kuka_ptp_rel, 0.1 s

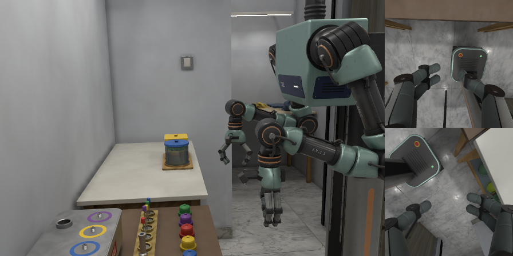R joints -26 12 137 11 -110 39, 262 -260 910, 0 0 -100, 87 -49 0, 60, tips 0 -39 137, 12 38 139, -12 38 139. L joints -26 10 137 10 -111 98, 261 257 912, 0 0 -100, 0 -100 0, 31, tips 0 24 146, 12 -23 147, -12 -23 147. Torso joints 810. Base. Camera 492 1085 1323, -4 -98 -19, -100 4 -3

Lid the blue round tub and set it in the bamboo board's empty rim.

END
